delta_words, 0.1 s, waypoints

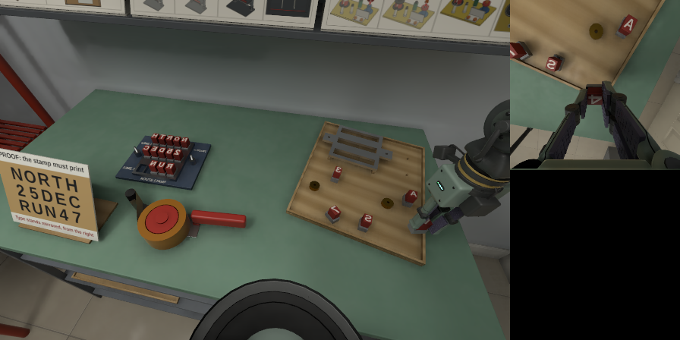R 345 429 231, 0 100 0, 100 0 3, 21. Base. Head 12 49. Camera 1336, 0 76 65, 100 0 0

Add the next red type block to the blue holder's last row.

R left 113 up 5 away 38 ccw 14 close 5 B500500500 E502496
